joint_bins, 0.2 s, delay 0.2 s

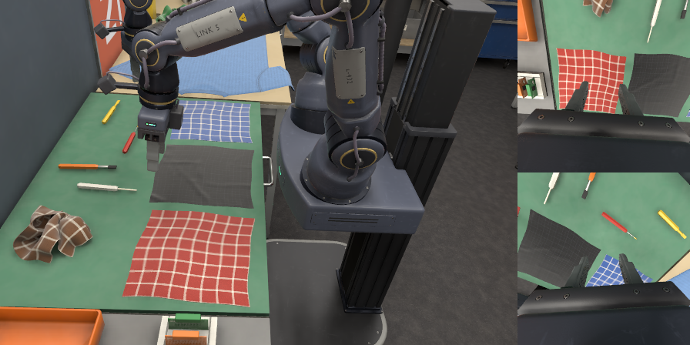R joints -18 40 -3 78 -20 67 -13, 548 -118 952, 4 -1 -100, 60 -80 3, 50. L joints 1 17 8 105 -28 58 19, 448 222 964, 10 0 -99, -2 -100 -1, 50. Torso joints 475. Base. Camera 294 875 1443, -6 -79 -61, -100 2 7

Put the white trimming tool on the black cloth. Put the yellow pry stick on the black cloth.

144 136 133 116 124 125 91 117 121 151 125 114 120 118 138 116 128 128 128 128
